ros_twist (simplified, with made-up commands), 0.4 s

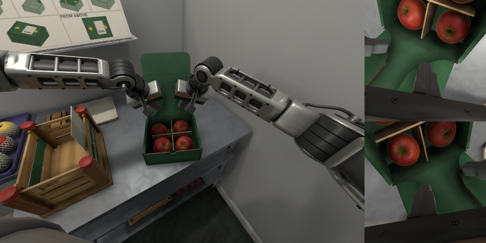R 538 115 149, 28 43 -86, -31 89 34, 0. L 508 205 149, 48 -16 -86, -30 89 -34, 0. Base. Head 13 46. Camera 119 18 499, 68 15 -72, 22 -98 0

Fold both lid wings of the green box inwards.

right_twist: {linear: {x: -0.054, y: -0.162, z: 0.056}, angular: {x: 0.08, y: 0.21, z: 0.06}}
right_gripper: {position: 0.004}
left_twist: {linear: {x: -0.144, y: 0.094, z: 0.053}, angular: {x: -0.20, y: 0.12, z: -0.06}}
left_gripper: {position: 0.000}
cmd_vel: {linear: {x: 0.000, y: 0.000}, angular: {z: 0.000}}
head: {pan: 0.00, tilt: 0.00}
